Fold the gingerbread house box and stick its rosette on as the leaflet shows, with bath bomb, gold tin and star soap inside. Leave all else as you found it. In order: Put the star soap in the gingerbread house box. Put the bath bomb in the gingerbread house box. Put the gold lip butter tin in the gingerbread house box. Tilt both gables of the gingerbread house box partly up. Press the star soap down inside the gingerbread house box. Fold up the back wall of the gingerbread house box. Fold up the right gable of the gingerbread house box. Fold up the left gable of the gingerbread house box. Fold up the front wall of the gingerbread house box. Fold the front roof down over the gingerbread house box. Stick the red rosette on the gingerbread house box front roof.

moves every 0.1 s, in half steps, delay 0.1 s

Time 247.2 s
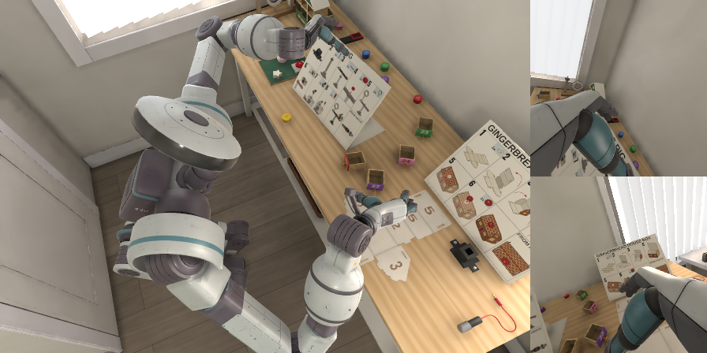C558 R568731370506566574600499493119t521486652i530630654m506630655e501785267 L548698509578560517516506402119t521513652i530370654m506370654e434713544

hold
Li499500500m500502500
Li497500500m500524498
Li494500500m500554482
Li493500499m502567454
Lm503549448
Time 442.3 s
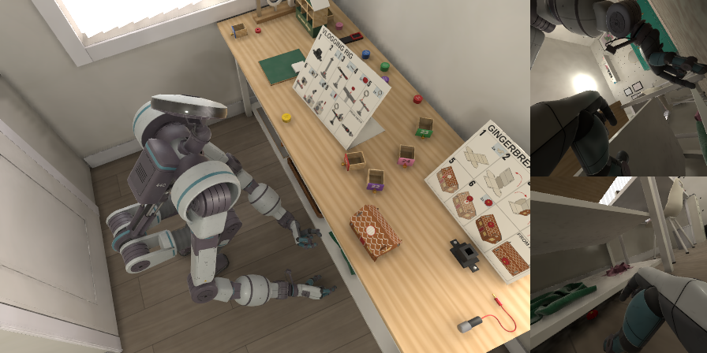C558 R540962365567556548571467438051t522509654i522607655m509555593e402868343 L533921411593474474536547580036t523481641i523403643m509445593e422871495

R482492495471476502500
R480494494471474502500
R481494493471474502500
R482494495471474502500
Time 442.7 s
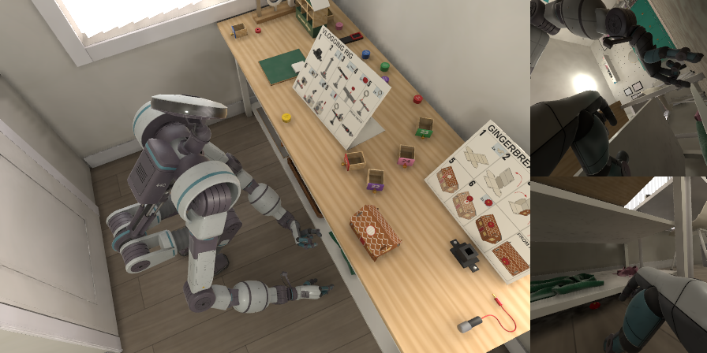C558 R536961364559567546580458458051t522509654i522607655m509555593e401863333 L533921412593474474536547580036t523481641i523403643m509445593e422871495

R482492495472474501500
R482492495472474501500
R481492496471476502500
R482494495471476502500
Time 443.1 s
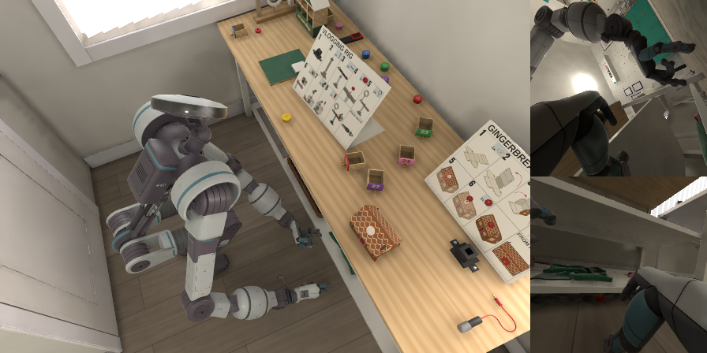C558 R531960363549578539587452486051t522509654i522607655m509555593e402857324 L533921411593474474536547580036t523481641i523403643m509445593e422871495

R481494496471474502500
R482494495471474502500
R481494496471474502500
R482492498471476502500
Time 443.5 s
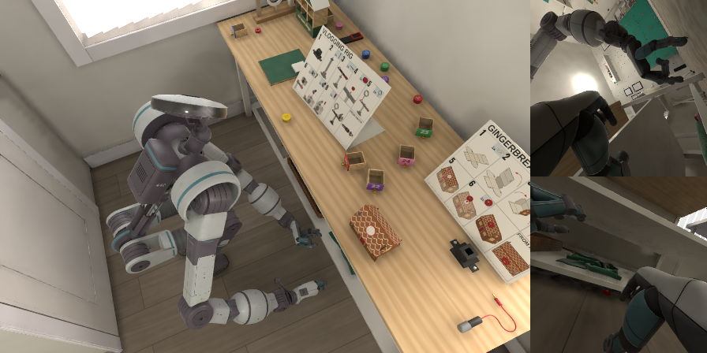C558 R528959361542585530588453509051t522509654i522607655m509555593e402851316 L533921411593474474536547580036t523481641i523403643m509445593e422871495

R482494498471476502500
R484494498477480501500
R487496499482484502500
hold
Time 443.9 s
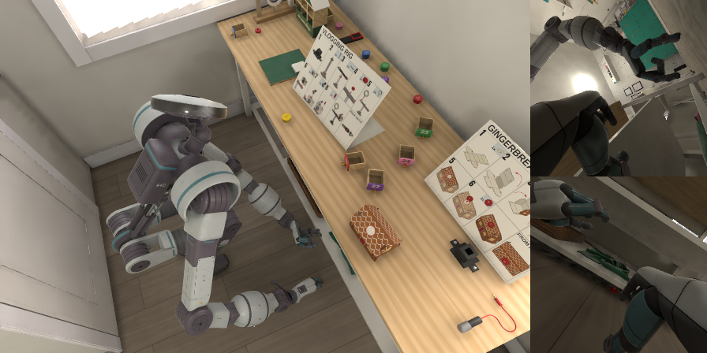C558 R524958360537591519585459533051t522509654i522607655m509555593e403846310 L533921411593474474536547580036t523481641i523403643m509445593e422871495

R499500498497496499500
hold
R500500500500500500500
hold
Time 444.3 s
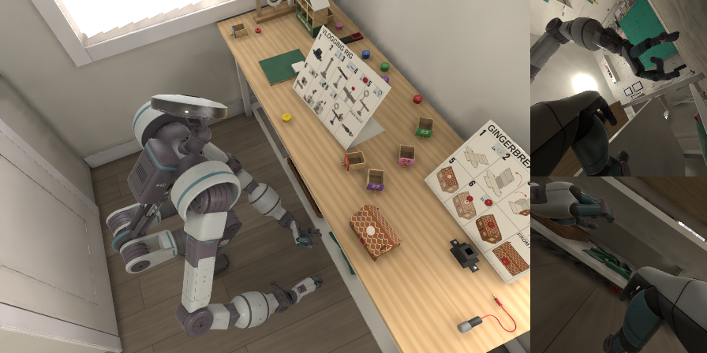C558 R523958360536592516583460538051t522509654i522607655m509555593e404844308 L533921411593474474536547580036t523481641i523403643m509445593e422871495

hold
hold
Rt519510501i501512498m500500506
Rt554539492i505536491m498511536
Rt568568472i508555477m496563561
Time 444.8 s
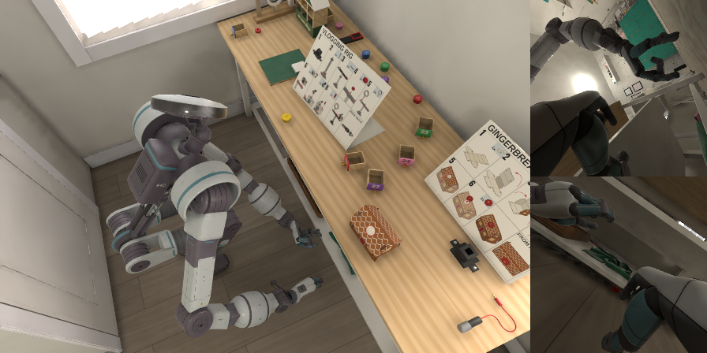C558 R523958360536592516584461538051t526510654i522609655m509555594e404844308 L533921411593474474536547580036t523481641i523403643m509445593e422871495

Rt547588451i511550474m497618537
Rt503584444i511534475m500617499
Rt481555463i508516486
Rt478527483i504508491
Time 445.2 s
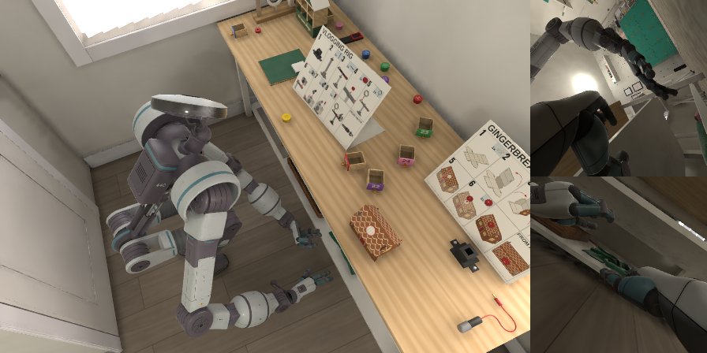C558 R523958360536592516584461538040t590612601i535672625m505673641e404844308 L533921411593474474536547580036t523481641i523403643m509445593e422871495

Rt488508497m500509490
Rt494503499i501502498m500506493
Rt497501500
hold
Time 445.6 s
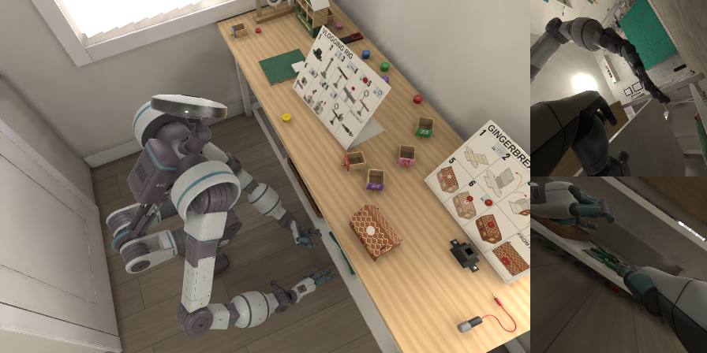C558 R523958360536592516584461538035t573628592i537678619m506688627e404844308 L533921411593474474536547580036t523481641i523403643m509445593e422871495

hold
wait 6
R503514501502500499500
R504532499502500496500
R507552500501500494500
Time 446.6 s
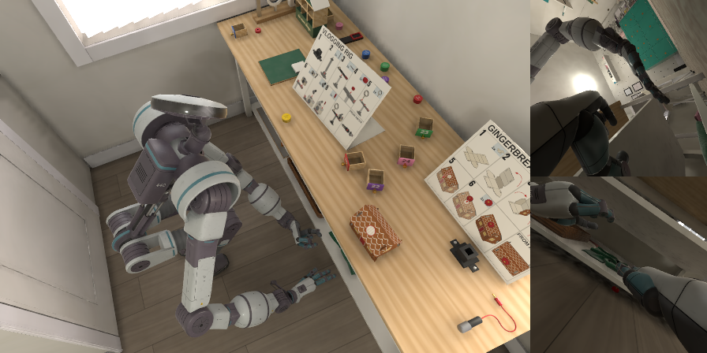C558 R523959360536592517583460538035t572628592i538678620m506689626e404845308 L533920411593474474536547580036t523481641i523403643m509445593e422871495

R507562500503500493500
R510566501503500493500
R510564501503500493500
R509558503503500493500
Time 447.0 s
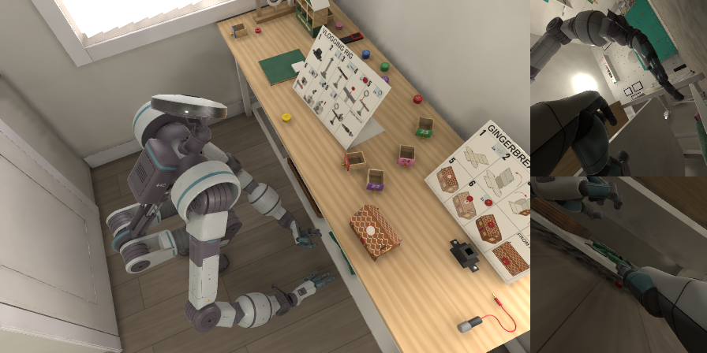C558 R525969360540590519582456537035t572628592i538678620m506689626e410851314 L533921411593474474536547580036t523481641i523403643m509445593e422871495

R510552501501500494500
R511544502501500497500
R512536504501500497500
R512530504
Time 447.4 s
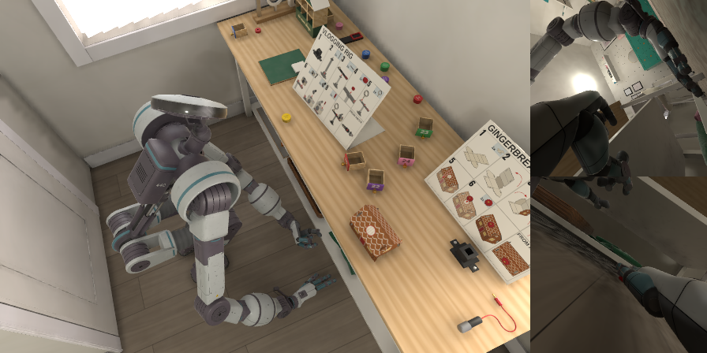C558 R527982361544587520579451536035t572628592i538678620m506689626e418858320 L533921411593474474536547581036t523481641i523403643m509445593e422871495

R512524504
R513522506500500500500
R510520505
R508512502
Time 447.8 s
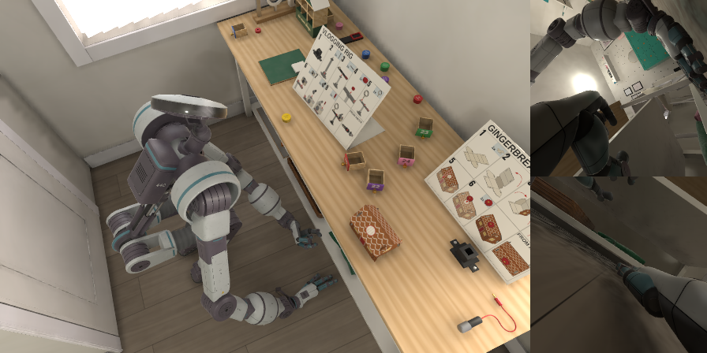C558 R530987362545587521579450536035t572628592i538678620m506689626e423862325 L533921411593474474536547580036t523481641i523403643m509445593e422871495

R503504501500502500500
R500500500
hold
R503500501
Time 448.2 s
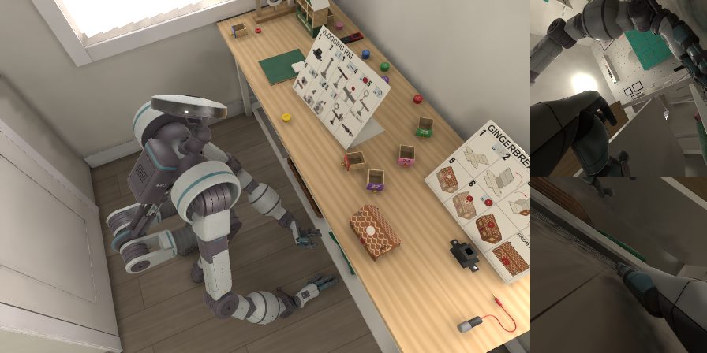C558 R531989362546587521579450536035t572628592i538678620m506689626e425863326 L533921411593474474536547580036t523481641i523403643m509445593e422871495

R512504504
R523508509
R529510512
R532508513
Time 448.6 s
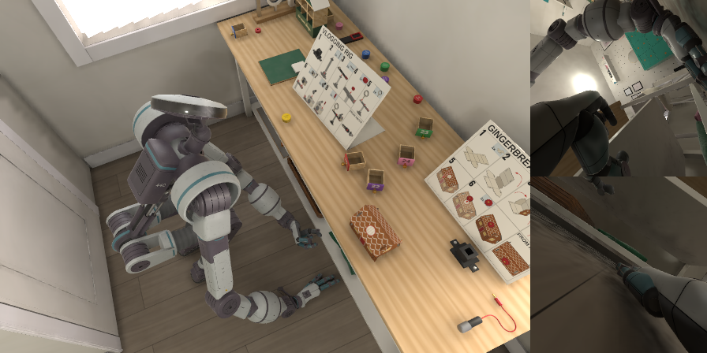C558 R532989363546587521579450536035t572628592i538678620m506689626e427864328 L533921411593474474536547580036t523481641i523403643m509445593e422871495

R536504515
R539502515
R541500516
R541498516
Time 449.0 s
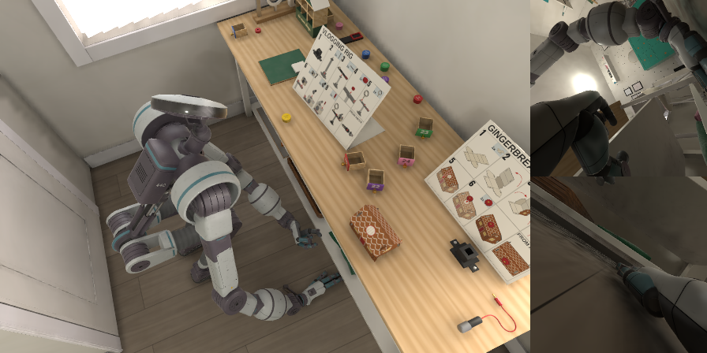C558 R539991366546587521579450536035t572628592i538678620m506689626e433866331 L533921411593474474536547580036t523481641i523403643m509445593e422871495

R541498516
R541500516
R541500516
R538500514
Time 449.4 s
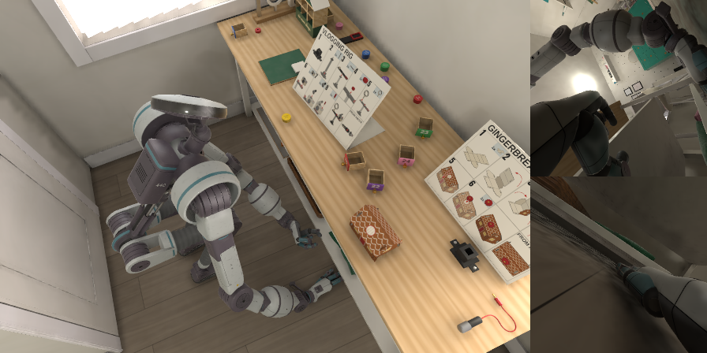C558 R549991370546587521579450536035t572628592i538678620m506689626e440867334 L533921411593474474536547580036t523481641i523403643m509445593e422871495

R533500514
R530500514
R527500511
R524498511
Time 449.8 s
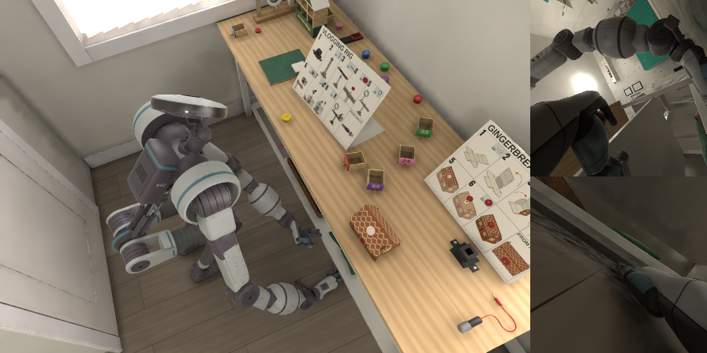C558 R557991373545587521579450536035t572628592i538678620m506689626e446868337 L533921411593474474536547580036t523481641i523403643m509445593e422871495

R520500509
R519500507
R515498505
hold
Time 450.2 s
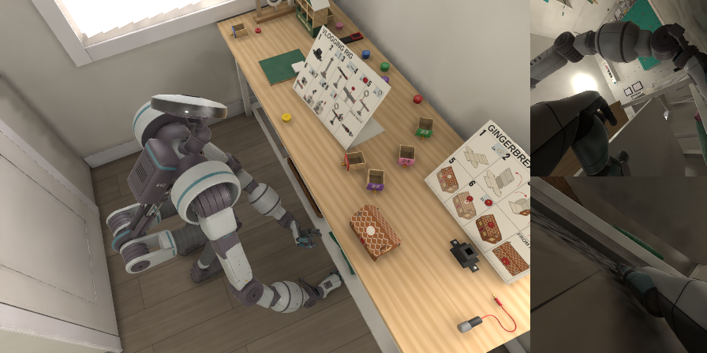C558 R561991375545587521579450536035t572628592i538678620m506689626e450868339 L533921411593474474536547580036t523481641i523403643m509445593e422871495

hold
hold
R507502503i500501499
R512502504
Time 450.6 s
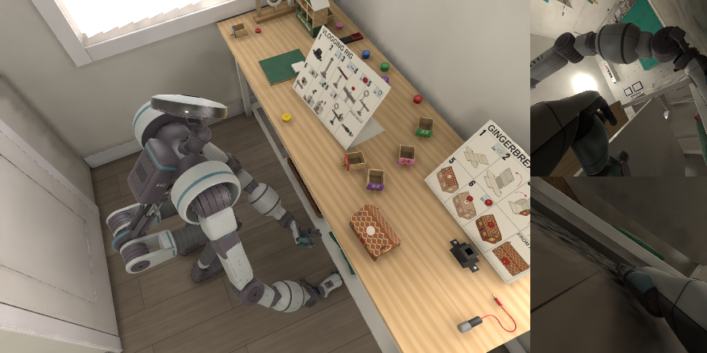C558 R562991375545587521579450536035t572628592i538678619m506689626e450868340 L533921411593474474536547580036t523481641i523403643m509445593e422871495

R516500506i500501499
R514500507i500501499
R515500509
R513502506i500501499
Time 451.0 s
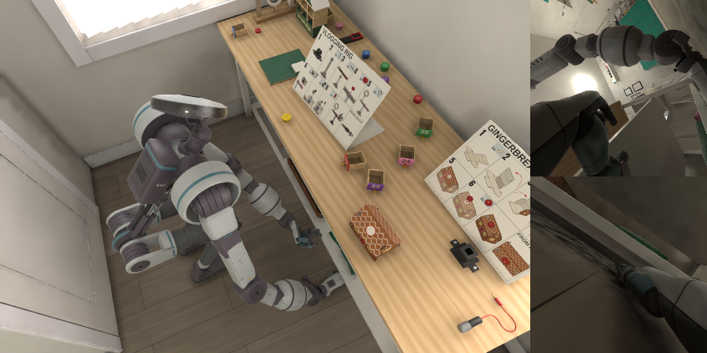C558 R565991377546587521579450536036t572628592i538679618m506689626e453869341 L533921411593474474536547580036t523481641i523403643m509445593e422871495

R508500502
Ri500501499
hold
Ri500501499
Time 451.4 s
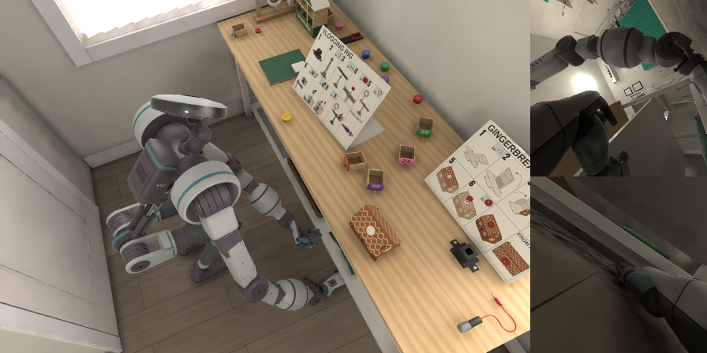C558 R567991377545587521579450536036t572628592i538680617m506689626e455869342 L533921411593474474536547580036t523481641i523403643m509445593e422871495

Ri499498503m500497503
hold
Rm500497503
Ri499498503m500497503
Ri499498503m500497503
